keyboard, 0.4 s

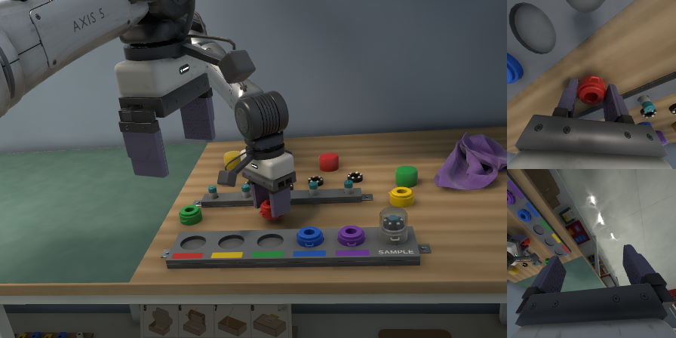R -110 208 553, 0 100 0, -41 0 -91, 94. L -18 463 876, 1 100 0, -60 0 80, 43. Base. Camera 500, -5 41 91, 99 11 0

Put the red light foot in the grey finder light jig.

L> a72 r30 s39 q24 x5
